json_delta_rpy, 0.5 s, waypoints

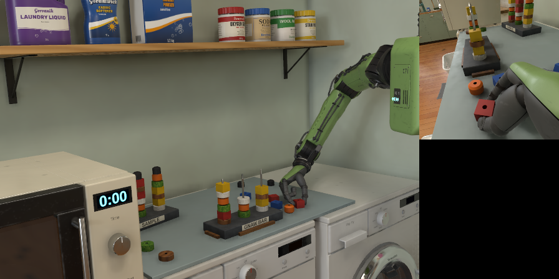R 287 -347 29, -5 64 -77, 100 8 0, 13, tips 15 25 124, 15 64 125, 7 44 68, -10 40 61. Base. Camera 785 1086 508, -14 -98 -17, -99 15 -5

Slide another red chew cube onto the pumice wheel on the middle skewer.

{"arm": {"position": {"x": 5.1, "y": -3.2, "z": 22.3}, "rotation": {"roll": 0.1, "pitch": 0.0, "yaw": 10.1}, "grip": 0.00, "thumb": {"thumb_x": 1.1, "thumb_y": 15.7, "thumb_z": -3.7}, "index": {"index_x": 1.9, "index_y": -15.3, "index_z": -4.8}, "middle": {"middle_x": 0.0, "middle_y": 0.0, "middle_z": -4.7}, "ring": {"ring_x": 0.0, "ring_y": 1.6, "ring_z": -3.7}}}
